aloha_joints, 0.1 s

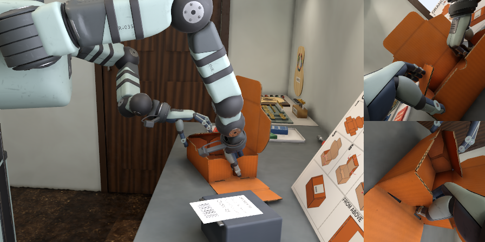R joints 107 8 12 88 -22 3 -86, 552 -81 16, 31 -6 -95, 23 97 1, 0, tips 11 34 104, 16 43 105, 3 44 104, -10 43 101. L joints 75 36 47 121 -62 61 -120, 485 74 79, 50 -17 -85, -83 18 -53, 74, tips 12 4 104, 17 -81 105, 3 -82 105, -11 -83 102. Torso joints 725. Base. Camera 166 -906 390, 26 93 -25, 97 -26 1
[1.316, 0.632, 0.827, 2.105, -1.074, 1.058, -2.103, 0.91, 0.012, 0.004, 0.104, 0.017, -0.081, 0.105, 0.003, -0.082, 0.105, -0.011, -0.083, 0.102, 1.863, 0.136, 0.205, 1.534, -0.381, 0.048, -1.504, 0.00, 0.011, 0.034, 0.104, 0.016, 0.043, 0.105, 0.003, 0.044, 0.104, -0.010, 0.043, 0.101, 0.725, 0.000, 0.000, 0.000]

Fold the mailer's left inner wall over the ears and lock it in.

[1.404, 0.671, 0.916, 2.113, -0.566, 1.104, -1.734, 0.91, 0.012, 0.003, 0.104, 0.018, -0.082, 0.105, 0.003, -0.083, 0.105, -0.011, -0.083, 0.102, 1.829, 0.133, 0.202, 1.504, -0.374, 0.033, -1.500, 0.00, 0.018, 0.067, 0.085, 0.016, 0.026, 0.096, 0.004, 0.037, 0.101, -0.010, 0.040, 0.100, 0.723, 0.000, 0.000, 0.000]
